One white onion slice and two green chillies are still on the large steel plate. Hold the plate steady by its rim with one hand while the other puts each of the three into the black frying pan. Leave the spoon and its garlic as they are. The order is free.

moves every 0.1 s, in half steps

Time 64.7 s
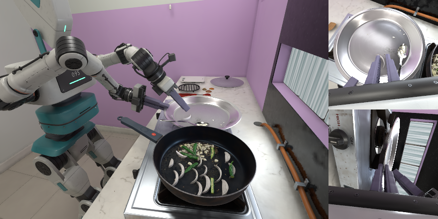C528 R498588423592527472526404492006e422518390 L517581405558580515533494406016e449531465

hold
hold
L505518502501496502500
L509536504501494502500
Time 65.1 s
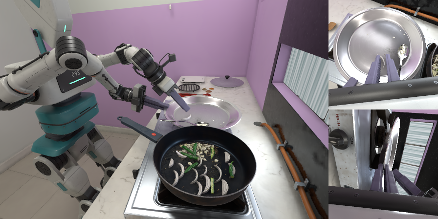C528 R498588423592527472526404492006e422518390 L517582406557581516534494406016e449532464

L508538503501496502500
L505532502
L503528501
L501524502
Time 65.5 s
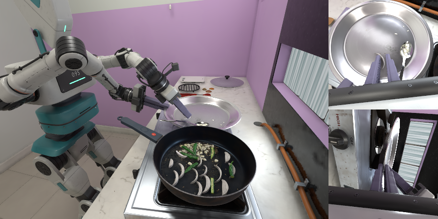C528 R498588423592527472526404492006e422518390 L519590406556581517536495407016e449536463

L500514500
L500504500
hold
L500500500500500500491
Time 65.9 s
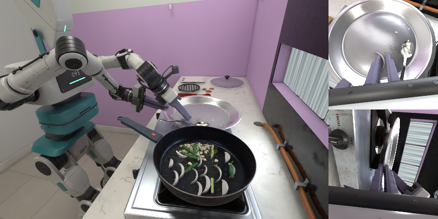C528 R498588423592527472526404492006e422518390 L519592406556581517536495407016e450537463

hold
hold
hold
hold
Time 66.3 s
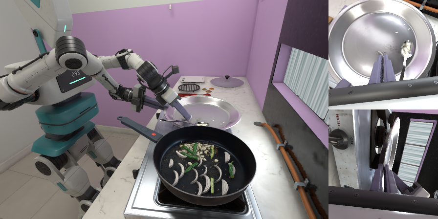C528 R498588423592527472526404492006e422518390 L519592406556581517536495407005e450537463

hold
hold
hold
hold
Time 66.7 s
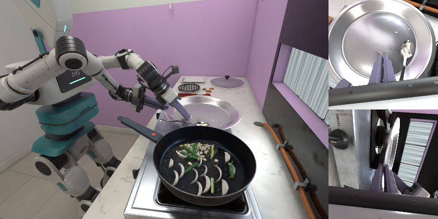C528 R498588423592527472526404492006e422518390 L519592406556581517536495407005e450537463

L499480498
L500460496
L499448489500502500500
L498446483500506500500
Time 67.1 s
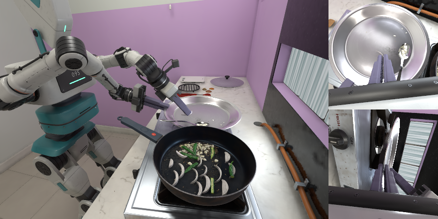C528 R498588423592527472526404492006e422518390 L519585405556581517535495407005e448534461

L498450479501516497500
L499462476503526494500
L501468475503528494500
L500472473502526495500
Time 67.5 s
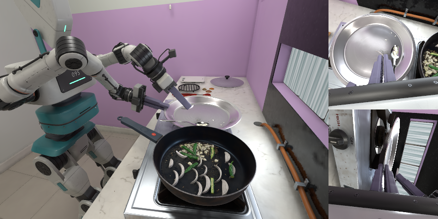C528 R498588423592527472526404492006e422518390 L518577400560579510522496402005e447530462

L500478478503520496500
L499486485502514499500
L498492492500508500500
hold
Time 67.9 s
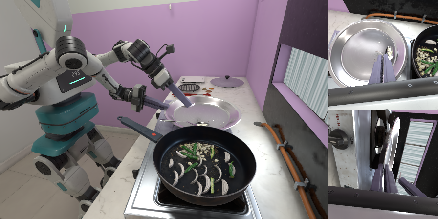C528 R498588423592527472526404492006e422518390 L518572396563578502508497400005e447528464

hold
hold
hold
hold
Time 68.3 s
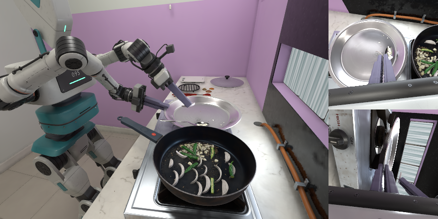C528 R498588423592527472526404492006e422518390 L518572396563578502508497400005e448528464

hold
hold
L500500500
hold
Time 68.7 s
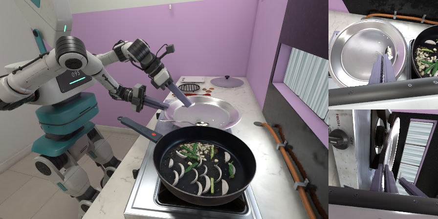C528 R498588423592527472526404492006e422518390 L518572396563578502508497400005e448528464

hold
hold
hold
hold
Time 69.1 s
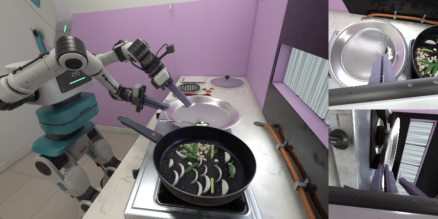C528 R498588423592527472526404492006e422518390 L518572396563578502508497400005e448528464

hold
hold
hold
hold
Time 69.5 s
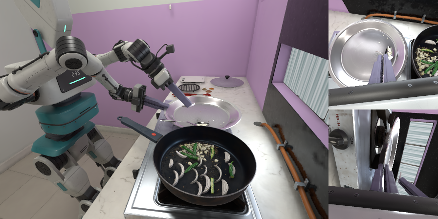C528 R498588423592527472526404492006e422518390 L518572396563578502508497400005e448528464

hold
hold
hold
hold
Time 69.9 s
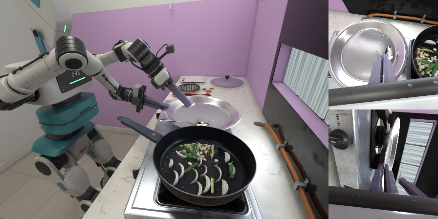C528 R498588423592527472526404492006e422518390 L518572396563578502508497400005e448528464

hold
hold
hold
hold
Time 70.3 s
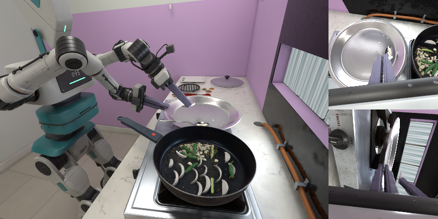C528 R498588423592527472526404492006e422518390 L518572396563578502508497400005e448528464

hold
hold
hold
hold
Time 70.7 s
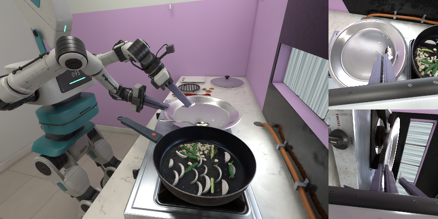C528 R498588423592527472526404492006e422518390 L518572396563578502508497400005e448528464

hold
hold
hold
hold
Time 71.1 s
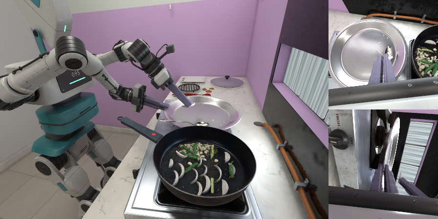C528 R498588423592527472526404492006e422518390 L518572396563578502508497400005e448528464

hold
hold
hold
hold
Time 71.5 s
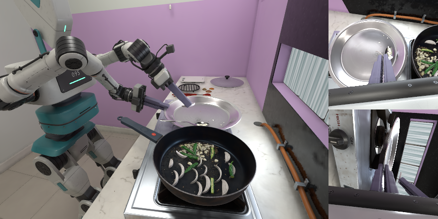C528 R498588423592527472526404492006e422518390 L518572396563578502508497400005e448528464

hold
hold
hold
hold
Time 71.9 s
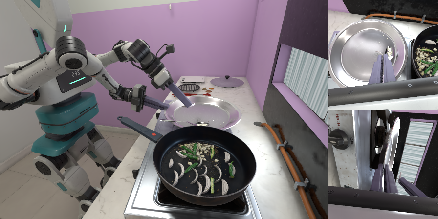C528 R498588423592527472526404492006e422518390 L518572396563578502508497400005e448528464

hold
hold
hold
hold
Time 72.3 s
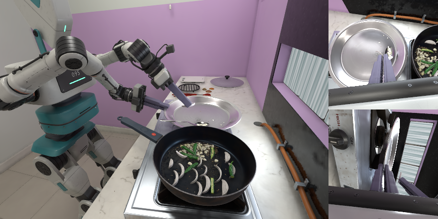C528 R498588423592527472526404492006e422518390 L518572396563578502508497400005e448528464

hold
hold
hold
hold
